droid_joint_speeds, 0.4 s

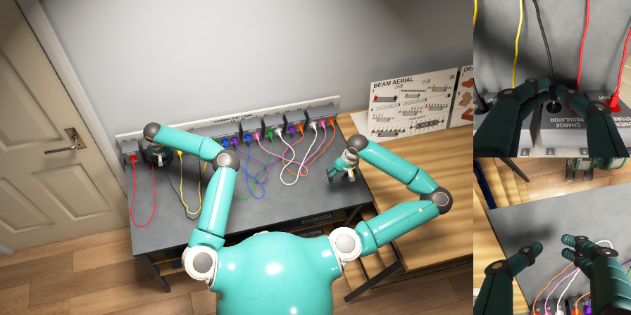R joints 121 104 -82 125 112 -92 -42, 382 -327 144, -1 1 -100, 0 100 1, 27, tips 0 -22 145, 12 22 147, -12 22 147. L joints 136 4 117 89 -102 -82 -149, 556 371 100, 9 1 -100, -5 100 0, 5, tips 0 13 145, 12 -10 146, -12 -9 146. Torso joints 409. Base. Camera -244 175 1384, 52 -8 -85, -11 -99 2

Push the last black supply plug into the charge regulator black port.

[0.00, 0.00, 0.00, 0.00, 0.00, 0.00, 0.00, 0.78, 0.000, 0.000, 0.000, 0.000, 0.000, 0.000, 0.000, 0.000, 0.000, -0.11, 0.04, 0.02, -0.17, 0.06, 0.05, 0.02, 1.00, 0.000, 0.012, 0.007, 0.000, -0.010, 0.005, 0.000, -0.010, 0.005, 0.000, 0.000, 0.000, 0.000]
